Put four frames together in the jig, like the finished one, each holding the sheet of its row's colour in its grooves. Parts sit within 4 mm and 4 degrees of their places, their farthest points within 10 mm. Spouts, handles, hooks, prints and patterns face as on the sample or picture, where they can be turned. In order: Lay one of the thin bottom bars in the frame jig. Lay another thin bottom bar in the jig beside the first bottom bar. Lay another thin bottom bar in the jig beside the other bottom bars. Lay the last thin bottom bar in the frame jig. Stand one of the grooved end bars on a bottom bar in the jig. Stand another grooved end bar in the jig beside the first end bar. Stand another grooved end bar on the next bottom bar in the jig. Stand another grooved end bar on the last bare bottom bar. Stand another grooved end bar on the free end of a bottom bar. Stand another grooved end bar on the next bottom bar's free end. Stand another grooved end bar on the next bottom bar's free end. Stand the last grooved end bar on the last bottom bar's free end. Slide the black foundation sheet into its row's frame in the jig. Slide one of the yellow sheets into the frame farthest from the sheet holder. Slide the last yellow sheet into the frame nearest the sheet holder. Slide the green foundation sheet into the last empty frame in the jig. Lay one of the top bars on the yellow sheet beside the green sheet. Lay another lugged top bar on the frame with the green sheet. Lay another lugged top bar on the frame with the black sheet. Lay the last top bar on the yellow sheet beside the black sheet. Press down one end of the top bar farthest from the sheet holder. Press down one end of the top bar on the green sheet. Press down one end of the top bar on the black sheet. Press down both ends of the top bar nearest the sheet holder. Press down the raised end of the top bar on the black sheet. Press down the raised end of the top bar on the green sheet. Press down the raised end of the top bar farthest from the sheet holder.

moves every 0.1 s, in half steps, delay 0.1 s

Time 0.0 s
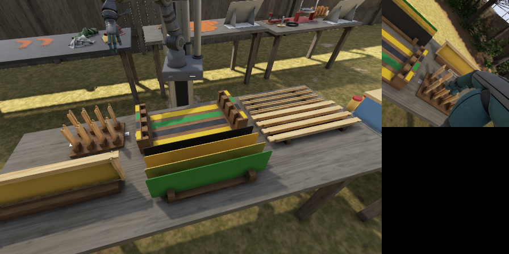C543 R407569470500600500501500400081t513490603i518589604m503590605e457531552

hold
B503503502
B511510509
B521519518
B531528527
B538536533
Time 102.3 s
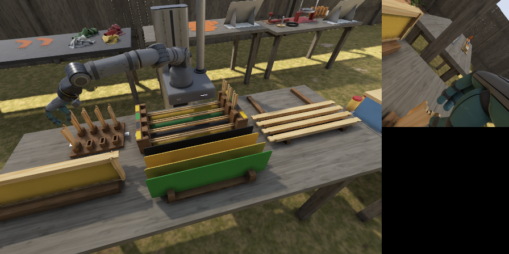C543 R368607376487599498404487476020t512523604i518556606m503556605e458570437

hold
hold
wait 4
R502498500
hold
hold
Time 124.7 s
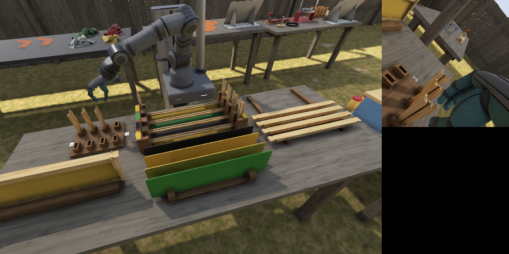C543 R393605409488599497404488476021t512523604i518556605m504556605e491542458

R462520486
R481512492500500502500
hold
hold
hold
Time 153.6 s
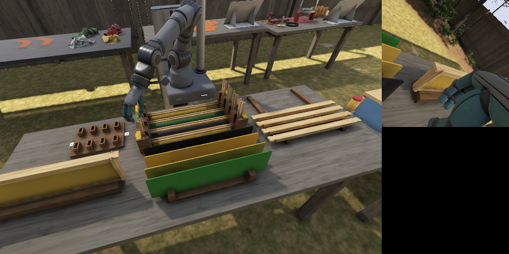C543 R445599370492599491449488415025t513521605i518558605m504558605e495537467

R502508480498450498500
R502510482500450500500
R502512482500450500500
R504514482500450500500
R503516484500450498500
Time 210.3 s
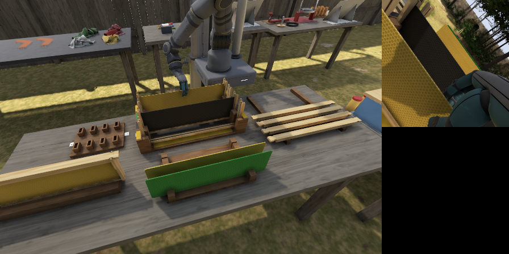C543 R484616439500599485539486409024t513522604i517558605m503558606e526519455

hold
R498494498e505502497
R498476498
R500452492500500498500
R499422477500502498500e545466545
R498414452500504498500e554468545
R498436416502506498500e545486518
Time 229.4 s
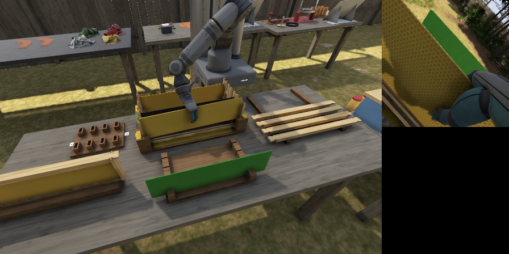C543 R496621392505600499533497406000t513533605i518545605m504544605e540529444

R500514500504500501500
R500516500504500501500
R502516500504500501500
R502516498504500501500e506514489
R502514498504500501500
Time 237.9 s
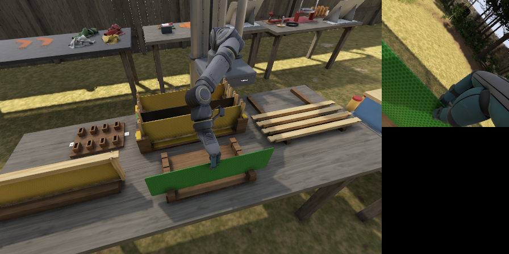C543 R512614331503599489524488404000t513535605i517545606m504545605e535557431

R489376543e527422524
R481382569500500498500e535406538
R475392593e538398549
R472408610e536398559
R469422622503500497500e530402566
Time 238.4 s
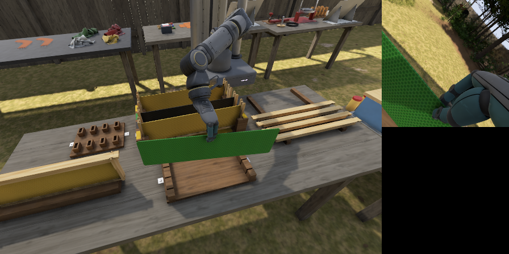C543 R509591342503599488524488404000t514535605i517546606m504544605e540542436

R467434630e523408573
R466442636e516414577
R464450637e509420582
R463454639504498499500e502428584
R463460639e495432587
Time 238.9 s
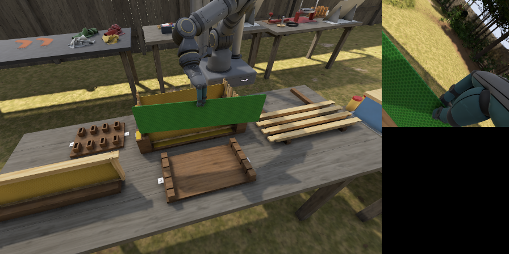C543 R502579368505599489524488404000t514535605i517546606m504544605e545524450

R463462641505498497500e490438592
R463466641e486442599
R462468643e484452601
R462474643503500497500e492464590
R463482641505500497500e506478565
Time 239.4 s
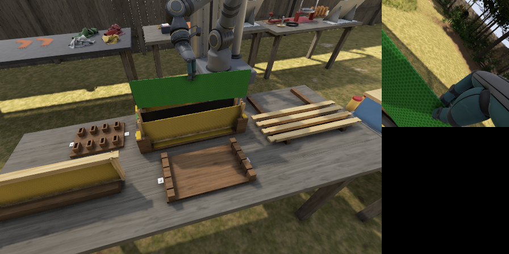C543 R495571396506599490524489404000t514535605i517546606m504544605e544511469

R464494637
R466506628
R475520597
R484530562
R491528531
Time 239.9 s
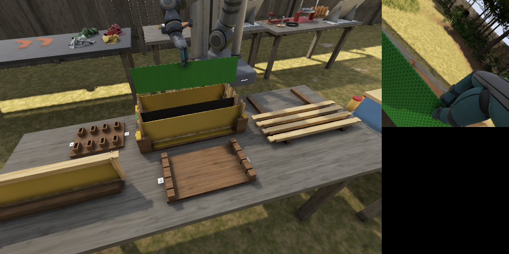C543 R489572420507599491524490403000t514535605i517546606m504544605e546508478

hold
hold
hold
hold
hold
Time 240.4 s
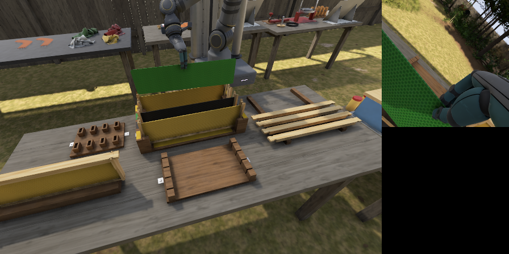C543 R488575423507599492524490403000t514535605i517546606m504544605e545508478

hold
hold
R498500498
hold
hold
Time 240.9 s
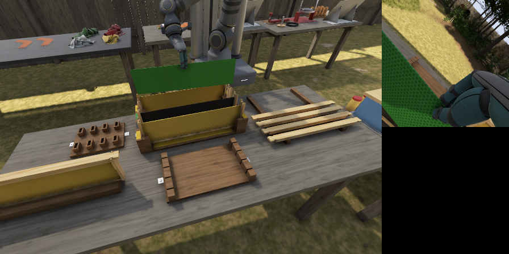C543 R488575423507599492524490403000t514535605i517546606m504544605e545508478

hold
R500498498
hold
hold
R500502500498494498500
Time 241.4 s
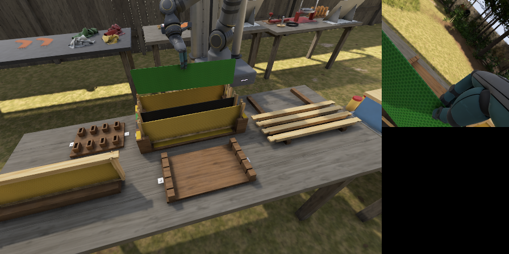C543 R488575423507599492524490403000t514535605i517546606m504544605e545508478

R500504500497486497500
R498504502497480497500
R498504502496478499500
R498502502496484499500
hold
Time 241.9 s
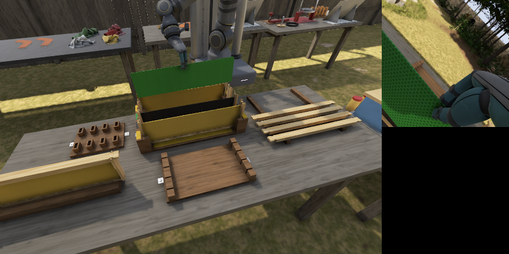C543 R488575423509599491534488407000t514535605i517546606m504544605e539507481

hold
hold
hold
hold
hold
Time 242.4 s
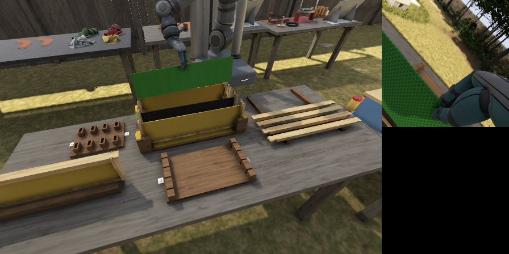C543 R488576423510599490536487408000t514535605i517546606m504544605e537506483

hold
R500502498
R500506498
R500510498
R500512498
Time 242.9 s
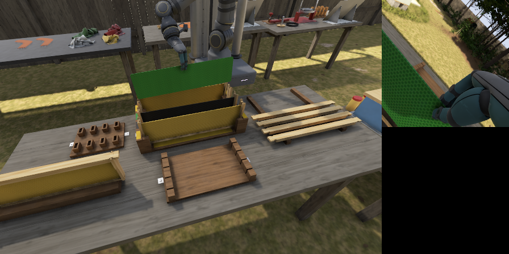C543 R488576423510599490536487408000t514535605i517546606m504544605e537506483

R500512498
R500514498
R500524498
R500532498
R497530497
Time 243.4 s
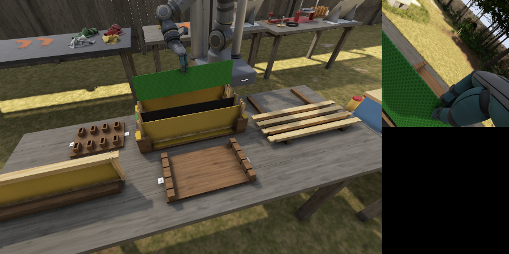C543 R488580423510599490536487408000t514535605i517546606m504544605e535506484

R495520497
R495522497
R498528498
R504530501500500502500
R506524501499500504500
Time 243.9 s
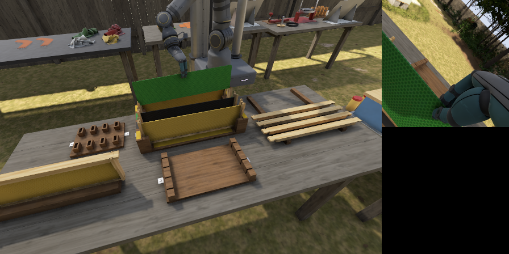C543 R487585423510599490536487408000t514535605i517546606m504544605e527506490

R506514501
R504508499
hold
hold
hold
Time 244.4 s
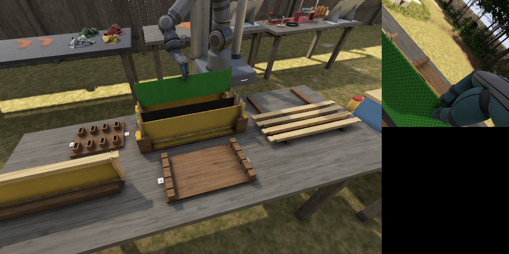C543 R488588423508599490536487408000t514535605i517546606m504544605e527506490

R500512498500498502500
R502530498
R502550498
R502566498
R500580498e407530541
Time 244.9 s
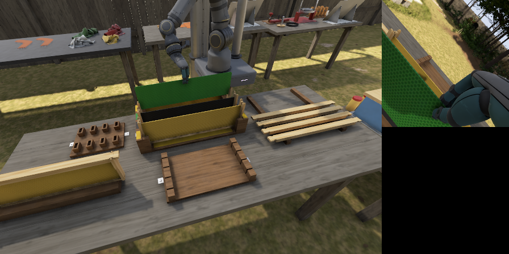C543 R488593423508599489537487408000t514535605i517546606m504544605e522506494

R500590498e406536528
R500590498500500502500e412540517
R500582498
R502566498
R502548498
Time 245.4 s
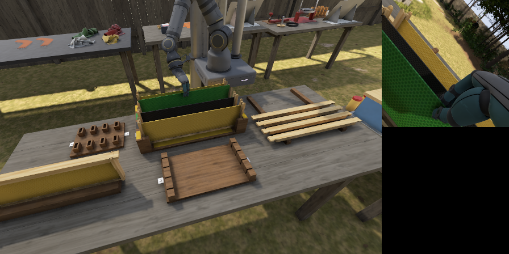C543 R488610423507599489537487408000t514535605i517546606m504544605e504513501

R502530498
R500514498
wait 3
Rt501506498i500497499m500498499
Rt499500500i500499500m500499500
Rt500499500i500501500m500501500
Rt500498500i500502500m500502500
Rt500498500i500502500m500503500
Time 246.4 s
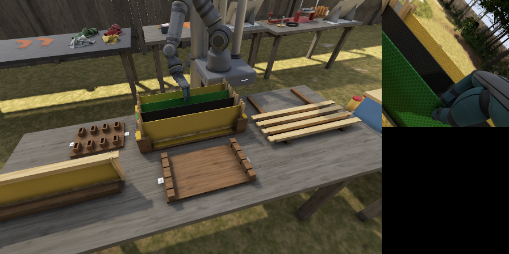C543 R489615423507599489537487408000t513533605i518546606m504545605e498517501

Rt500497500i500503500m500503500
Rt500492500i500508500m500508500
Rt500487500i500512499m500513500
Rt499486500i500513499m500514500
hold
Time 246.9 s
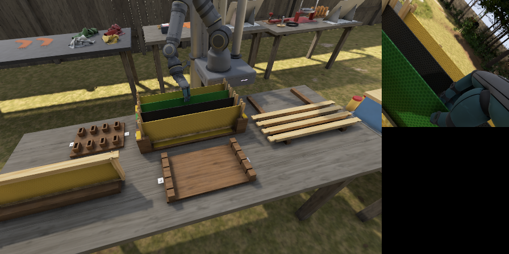C543 R488615423507599489537487408015t513526605i518554606m504553605e498517501

hold
Rm500502500
hold
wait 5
R500488498
R503468497
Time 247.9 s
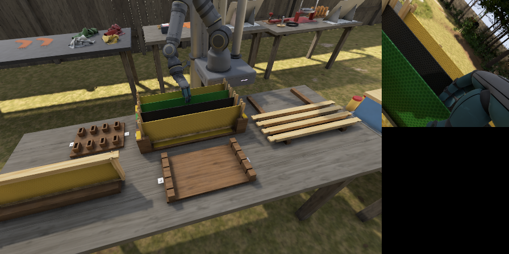C543 R488615423507599489537487408035t513516605i518563605m504563605e498517501

R506438489502502500500
R515406479e595450476
R529388461502502500500e622446459
R548384441502502500500e640450439
R566396422504502501500
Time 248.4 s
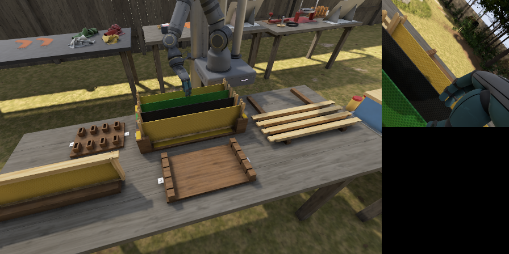C543 R490602421506599489536488407035t513516605i518563605m504563605e510510499

R582412407504502501500
R594430400
R605444396502502500500
R611454397502504500500
R616462403
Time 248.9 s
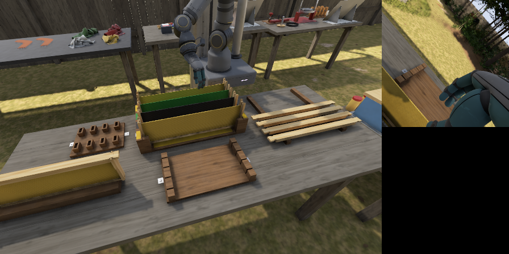C543 R505584404505600492535491407035t513516605i518563605m504563605e538506483

R623472408502504500500
R630482414
R634494423502502500500e573526477
R638504432502502500500e574530480
R642516443e575534484
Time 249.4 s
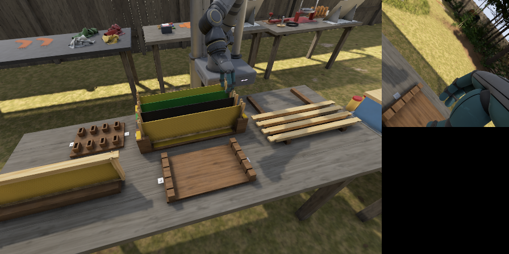C543 R529579386504600494532493406035t513516605i518563605m504563605e552510477

R644526452502504500500
R643538464
R643548474502504502500
R640558486
R638564496502502502500e566544506
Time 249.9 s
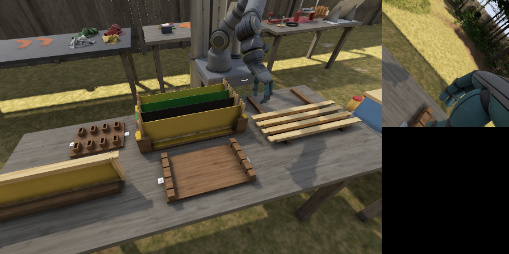C543 R557584377503600496530495405035t513516605i518563605m504563605e566517475

R634572505502502500500e565546510
R630576512502504500500e565550512
R627582520e562552516
R623586525502504500500
R620590531
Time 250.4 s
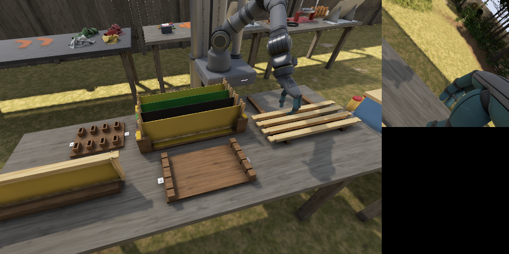C543 R584598377502600497528497404035t513516605i518563605m504563605e579526476

R617592534502502500500
R615594538502502500500
R611596543504502501500e552576526
R605598546504504501500
R600596547
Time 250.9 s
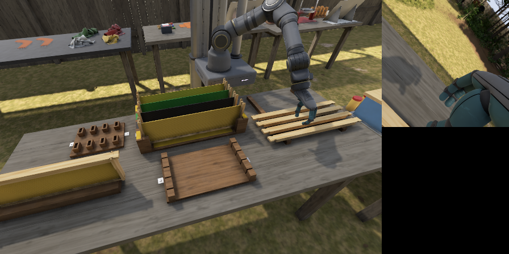C543 R608617384501600499527498404035t513516605i518563605m504563605e590538480

R587586542502502500500
R568570535
R544548524
R524526513
R509512506500500500500
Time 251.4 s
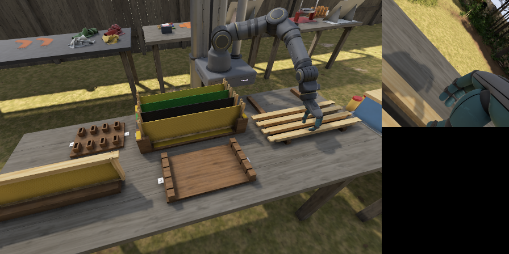C543 R624633392500600500525500403035t513516605i518563605m504563605e597552485

hold
hold
hold
B500501500
B501509500
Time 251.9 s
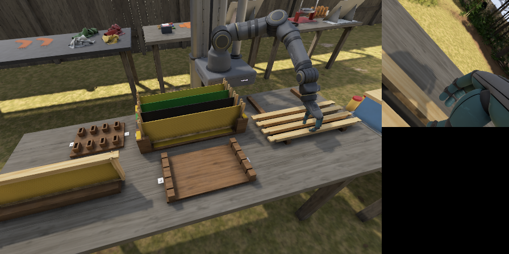C543 R626635393500600500525500403035t513516605i518563605m504563605e597553485

B502523499
R502500498 B503533498
B503532499
B502519499
hold
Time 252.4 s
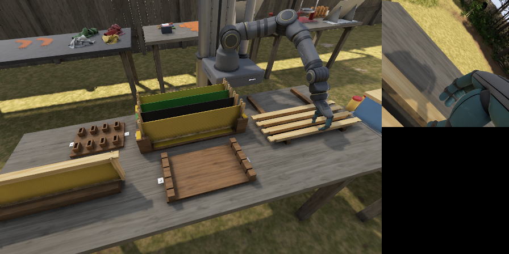C543 R638635395500600500525500403035t513516605i518563605m504563605e608553487

hold
hold
hold
hold
hold
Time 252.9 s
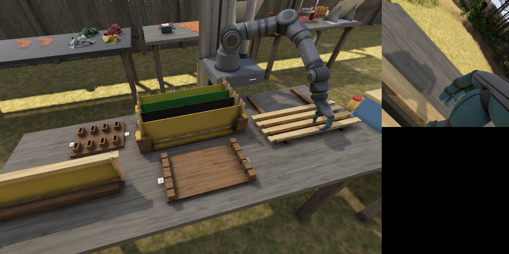C543 R638635394500600500525500403035t513516605i518563605m504563605e610553487

R498512500
R498524500
R498534500
R498534500
R498524500
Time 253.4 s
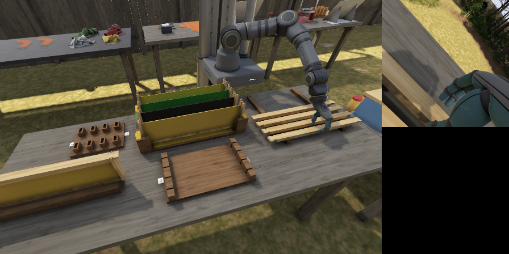C543 R638638394500600500525500403035t513516605i518563605m504563605e610555486

hold
hold
hold
hold
Rt501508500i501496501m500496501
Rt500507501m499496501
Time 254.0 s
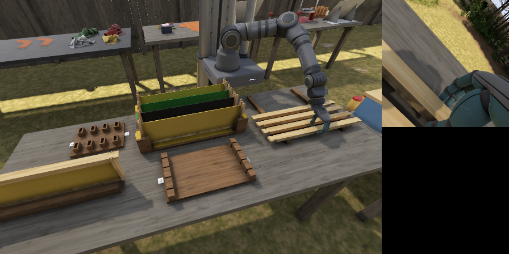C543 R637641394500600500525500403034t513516605i518563605m504563605e610556485

Rt500507501m499496501
Rt500508500i500496501m500496501
Rt500512498i500496500m500496501
Rt500514498m500496501
Rt500514497i501496500
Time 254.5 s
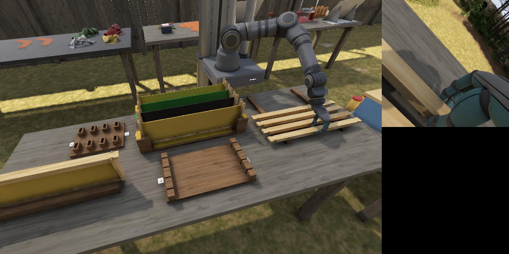C543 R637640394500600500525500403023t513523606i519559607m503559608e610556485

Rt499514497m500495500
Rt498514497
hold
Rt499514497
hold
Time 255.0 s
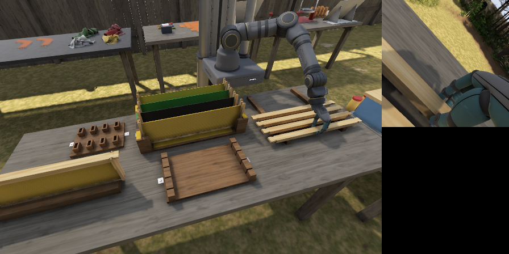C543 R638640394500600500525500403023t512526606i520561608m502561609e610556485

hold
R498486498
R498468498
R491438494
R479414491e488456516
R452398483e481440510
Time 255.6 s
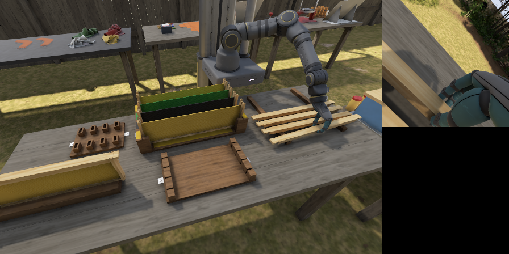C543 R637637394500600500525500403023t511526606i520561608m502562610e609554486

R429394478
R404402471
R386414469
R374428468e450426475
R365440470e449432472
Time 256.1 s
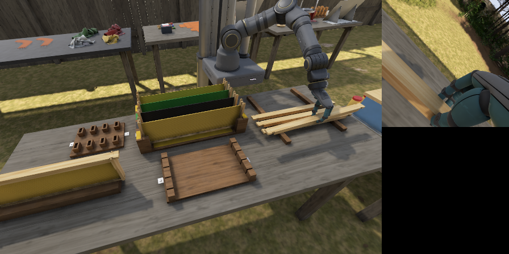C543 R624617390500600500525500403023t511526606i520561608m502562610e604540486

R360450473e445438471
R357458479e441442469
R354464484e439446470
R353468488
R353474496
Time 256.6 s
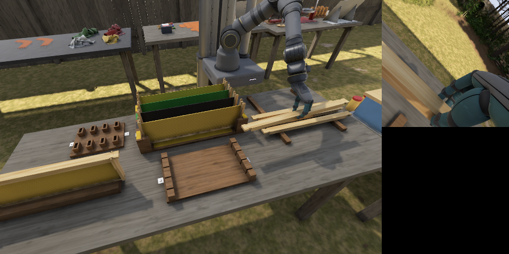C543 R597607385500600500525500403023t511526606i520561608m502562610e593527480

R352476502
R352478510e436462482
R353478517e440468485
R355478525e441470489
R358478532e440472493
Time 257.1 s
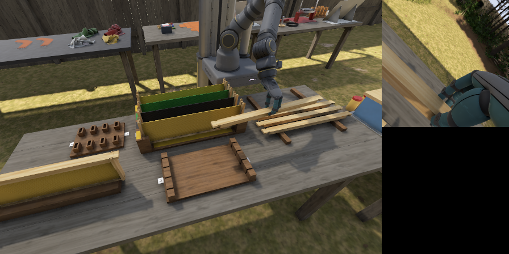C543 R568602386500600500525500403023t511526606i520561608m502562610e579518476

R358478538
R361478545
R363478554
R366478560e445478508
R368478567e449482509
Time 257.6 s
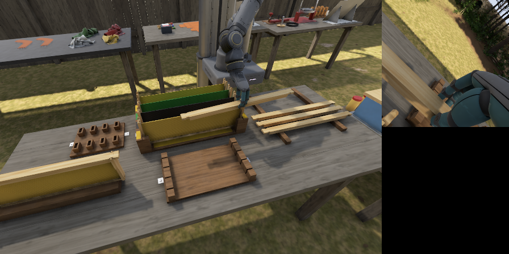C543 R540598393500600500525500403023t511526606i520561608m502562610e567512475

R373480572
R378480580
R381482584
R384486591e450490514
R387488594
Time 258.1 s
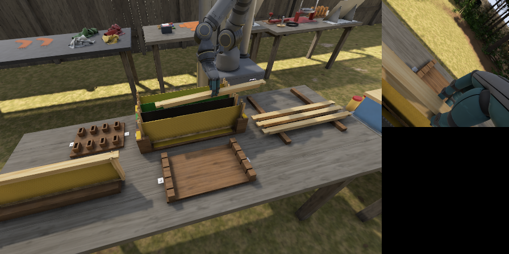C543 R515594408500600500525500403023t511526606i520561608m502562610e556509478

R390492599
R396498602
R402508601e456504486
R411518597e461512463
R432528575
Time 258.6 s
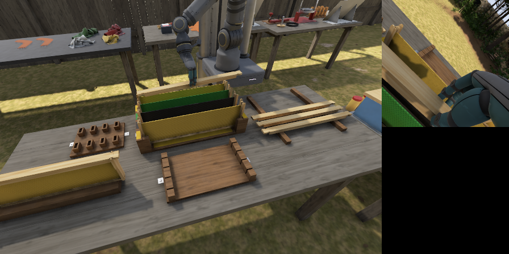C543 R494593428500600500525500403023t511526606i520561608m502562610e546507480

R454534551
R476528527
hold
R497506505
hold
